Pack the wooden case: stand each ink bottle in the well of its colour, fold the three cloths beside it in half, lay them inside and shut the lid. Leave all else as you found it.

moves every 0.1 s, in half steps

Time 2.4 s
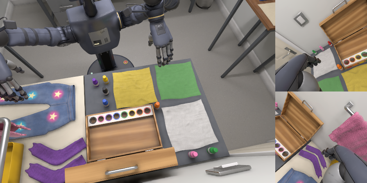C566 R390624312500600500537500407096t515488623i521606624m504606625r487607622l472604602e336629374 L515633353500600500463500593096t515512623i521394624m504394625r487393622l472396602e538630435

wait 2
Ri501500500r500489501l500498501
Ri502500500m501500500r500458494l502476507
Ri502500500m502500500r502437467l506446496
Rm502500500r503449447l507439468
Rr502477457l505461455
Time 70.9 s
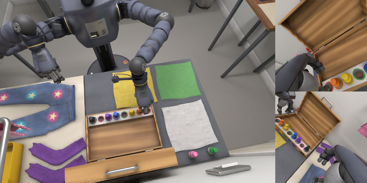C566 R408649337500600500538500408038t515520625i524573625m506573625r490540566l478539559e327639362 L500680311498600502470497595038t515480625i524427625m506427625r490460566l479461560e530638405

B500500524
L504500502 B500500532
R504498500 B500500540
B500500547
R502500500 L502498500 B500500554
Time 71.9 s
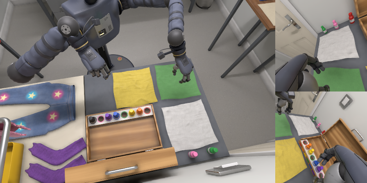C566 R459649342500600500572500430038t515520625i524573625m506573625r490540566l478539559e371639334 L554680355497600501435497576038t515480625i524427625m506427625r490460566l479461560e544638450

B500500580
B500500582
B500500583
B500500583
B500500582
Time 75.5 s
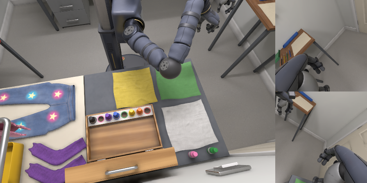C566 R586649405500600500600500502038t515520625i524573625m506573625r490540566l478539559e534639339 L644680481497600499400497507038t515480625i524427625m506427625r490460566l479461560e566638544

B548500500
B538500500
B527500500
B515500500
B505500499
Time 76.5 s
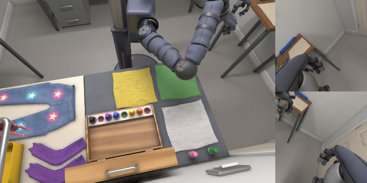C566 R602649400500600500600500497038t515520625i524573625m506573625r490540566l478539559e546639336 L663680473497600499401497512038t515480625i524427625m506427625r490460566l479461560e589638539

B500500464
B500500458
B500500452
R500500498 B500500447
R498500498 B500500442
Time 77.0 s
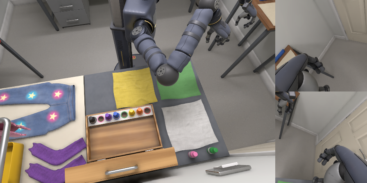C566 R591649385500600500598500483038t515520625i524573625m506573625r490540566l478539559e524639329 L663680448497600499403497526038t515480625i524427625m506427625r490460566l479461560e600638522

B500500438
L498500498 B500500434
B500500430
B500500426
R498500500 B500500423
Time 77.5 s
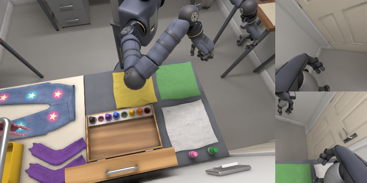C566 R566649361500600500590500456038t515520625i524573625m506573625r490540566l478539559e489639326 L652680402497600500414497551038t515480625i524427625m506427625r490460566l479461560e612638493

B500500421
L500498500 B500500419
B500500417
B500500415
B500500415
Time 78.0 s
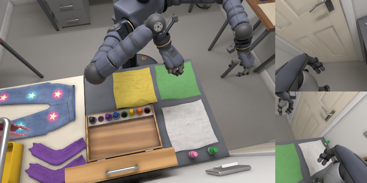C566 R531649343500600500572500431038t515520625i524573625m506573625r490540566l478539559e447639333 L626680356497600501434497575038t515480625i524427625m506427625r490460566l479461560e615638455

B500500415
B500500415
B500500415
B500500417
B500500419
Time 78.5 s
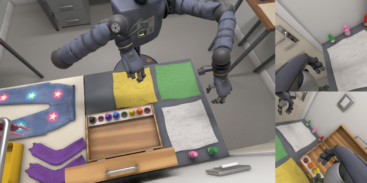C566 R491649338500600500547500412038t515520625i524573625m506573625r490540566l478539559e409639355 L585680320498600502461497592038t515480625i524427625m506427625r490460566l479461560e606638417

B500500421
B500500423
B500500427
B500500431
B500500435
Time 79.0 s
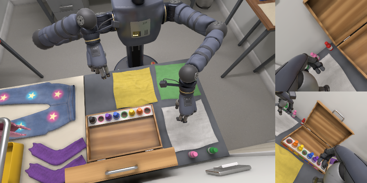C566 R456649343500600500520500402038t515520625i524573625m506573625r490540566l478539559e382639383 L541680300499600503489497599038t515480625i524427625m506427625r490460566l479461560e589638387

B500500439
B500500443
L502500502 B500500448
B500500454
R502500500 B500500459
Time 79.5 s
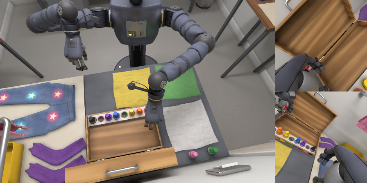C566 R432649354500600500499500400038t515520625i524573625m506573625r490540566l478539559e367639408 L506680294499600503510497599038t515480625i524427625m506427625r490460566l479461560e571638369

B500500465
L502500498 B500500471
B500500477
R502498498 L502500500 B500500483
R504498498 L504500500 B500500490
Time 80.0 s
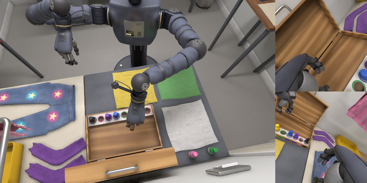C566 R421649361500600500489500401038t515520625i524573625m506573625r490540566l478539559e362639421 L489680293499600503520497598038t515480625i524427625m506427625r490460566l479461560e561638361

hold
R502500500
hold
hold
hold
L508500499500496502500t500496500i500501500m500502500
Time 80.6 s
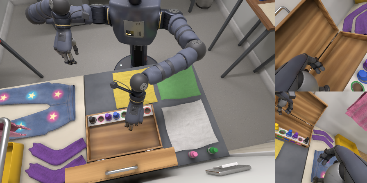C566 R421649361500600500488500401038t515520625i524573625m506573625r490540566l478539559e362639422 L488680293499600503521497598038t515480625i524427625m506427625r490460566l479461560e561638361

L516498498500492504500t500492499i499503500m500504499r500500498l500500498
L529498495497488506500t500497500i500501500m500502500r499500500l501500500
L539498493495484505500t500502500r500500501
L552498490497480508500r500500501l500500501
L558496489497476510500
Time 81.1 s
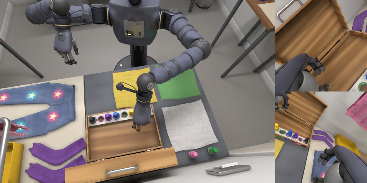C566 R421649361500600500488500401038t515520625i524573625m506573625r490540566l478539559e362639422 L495679292495600500510500599033t515476624i524429625m506429625r490460566l479461559e568639363

L562498489495474511500
L562498489495474511500e546500518
L564498490495474511500e544500517
L562496489495474511500e542502517
L564496490497474512500e538504517
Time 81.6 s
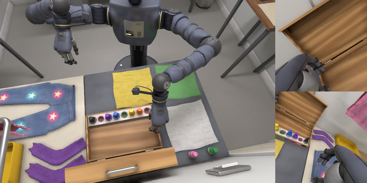C566 R421648361500600500488500401038t515520625i524573625m506573625r490540566l478539559e362639422 L514678288484598492483505598034t515478624i524428625m506429625r490460566l478461560e581639367

L564498490497474512500e536506516
L562498487495474511500e534506516
L560498487495474511500
L558498485495474511500
L555502480495474509500
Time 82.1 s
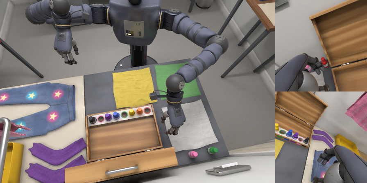C566 R421649361500600500488500401038t515520625i524573625m506573625r490540566l478539559e362639422 L530678284475595483459506591034t515478624i524428625m506429625r490460566l478461560e590641371

L546508471497476510500
L535512462497478508500
L524516451495478505500
L517520444495480505500
L509524439495482505500e459510475
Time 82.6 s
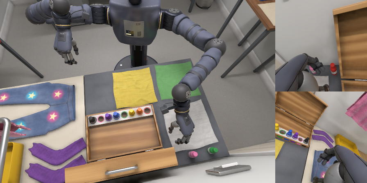C566 R421649361500600500488500401038t515520625i524573625m506573625r490540566l478539559e362639422 L539681272473593474440505580034t515478624i524428625m506429625r490460566l478461560e587645368

L506526436495484505500e451510472
L501528444498488504500
L498528451498492502500
L497526461498494500500
L495522471
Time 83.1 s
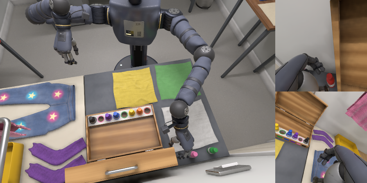C566 R421649361500600500488500401038t515520625i524573625m506573625r490540566l478539559e362639422 L539688258473591470433504574034t515478624i524428625m506429625r490460566l478461560e574649362

L494516481
L497510490
L498506496
hold
hold
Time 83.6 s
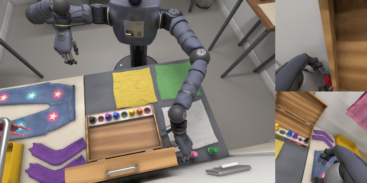C566 R421649361500600500488500401038t515520625i524573625m506573625r490540566l478539559e362639422 L538692255473591469432505573034t515478624i524428625m506429625r490460566l478461560e571651360

hold
hold
L500504498
L500508496
L499514494
L499516494
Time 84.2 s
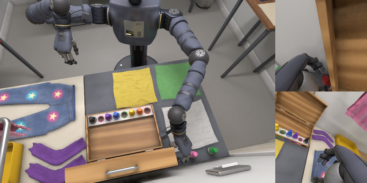C566 R421649361500600500488500401038t515520625i524573625m506573625r490540566l478539559e362639422 L538694254474591469432505573034t515478624i524428625m506429625r490460566l478461560e570652360

L499518494
L497518494
L498518496
L498518496
L500514498
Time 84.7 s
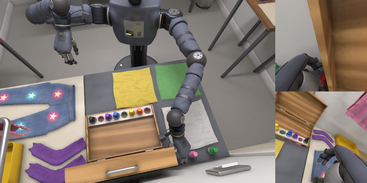C566 R421649361500600500488500401038t515520625i524573625m506573625r490540566l478539559e362639422 L538699252473591469432505573034t515478624i524428625m506429625r490460566l478461560e568655359

L500510498
hold
L500500500
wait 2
Lt500495500i500504500m501504500
L500500500i500505500m501505500
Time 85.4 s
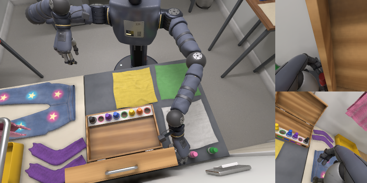C566 R421649361500600500488500401038t515520625i524573625m506573625r490540566l478539559e362639422 L538699252474591469432505573033t515477624i524429625m506430625r490460566l478461560e568656359

Lt500495500i500505500m500505500
Lt500496500i500505500m500505500
Lt500496500i500505500m500505500
Lt499496500i500505500m500505500
Lt499496500i500505500m500506500
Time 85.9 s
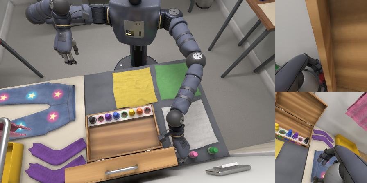C566 R421649361500600500488500401038t515520625i524573625m506573625r490540566l478539559e362639422 L538699252474591469432505573019t516471624i524437625m507437626r490460566l478461560e567656359

Lt500501500i500505500m500501500
Lt500501500i500506500
Lt500494498i499501499m500503498
Lt501487497i499502499m499506498r500500498l501500498
Lt501489497r500500497
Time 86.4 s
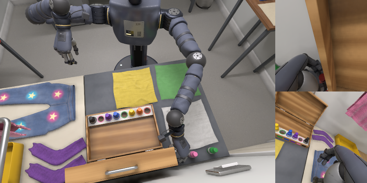C566 R421649361500600500488500401038t515520625i524573625m506573625r490540566l478539559e362639422 L538699252474591469432505573015t515470624i524441626m507439625r490460566l478461560e567656359

Lt501489497i499504498r500500497l501499497
Li499505498m500506497r500500497
Lr500500497l501500497
Lt501489497r500500497l500500498
Lm500506498r500500497l500500498
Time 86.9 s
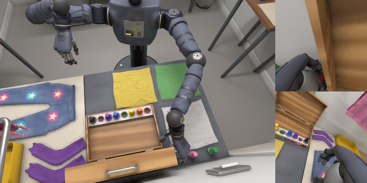C566 R421649361500600500488500401038t515520625i524573625m506573625r490540566l478539559e362639422 L538699252474591469432505573014t515469624i524440625m506440625r490460560l479460555e567656359

L500498500r500499497l500500498
L500494502t500488497m500507498l500499498
L502486502i499506498r500499498l500499498
L503476504l500499498
L503470508r499499498
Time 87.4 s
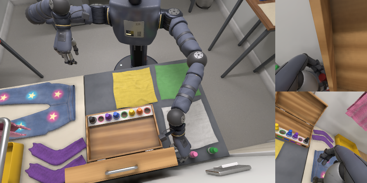C566 R421649361500600500488500401038t515520625i524573625m506573625r490540566l478539559e362639422 L538696253474591469432505573014t515469624i524440625m507440626r490459557l478459552e568655359

L502464514500502500500t501487496m499508496l500499499e517474508
L500460520r500499499
L500462534500504502500t501486496r500498499
L498468546500506500500
L500472552500508500500i499506498
